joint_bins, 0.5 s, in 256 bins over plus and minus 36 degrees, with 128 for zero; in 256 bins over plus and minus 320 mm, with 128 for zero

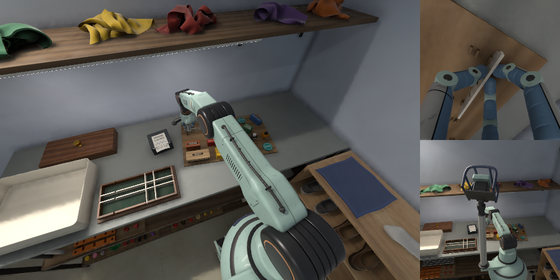R joints -9 74 40 -2 59 18, 697 108 35, 6 -1 -100, 99 -15 6, 9, tips 0 -13 147, 11 6 147, -11 6 147. Torso joints 321. Base. Head -19 53. Camera 39 186 765, 57 -19 -80, -32 -95 0

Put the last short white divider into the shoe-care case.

128 128 128 128 128 128 0 128 130 127 125 127 127 131 126 127 128 128 128 128 128 128
